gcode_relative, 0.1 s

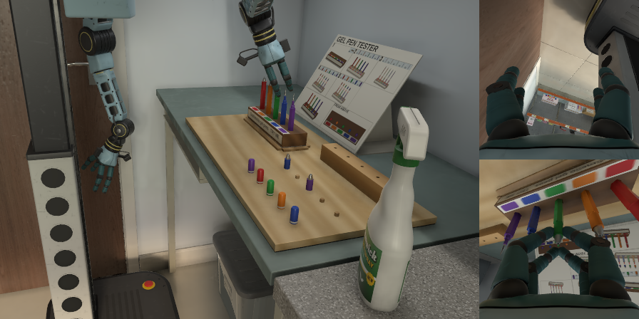R 504 -135 1059, 39 -12 -91, 30 96 0, 9, tips 18 -13 130, 19 11 131, -19 4 130, -19 -7 130. L -20 284 643, -51 8 -86, 27 -93 -25, 112, tips 19 66 131, 19 -66 131, -19 -66 131, -19 66 131. Base. Camera 15 -1149 1323, 32 86 -40, 94 -32 5

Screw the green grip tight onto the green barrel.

T1 G91 G1 X-2.2 Y-1.9 Z0.1 A0.0 B0.1 C-12.3 S0.0
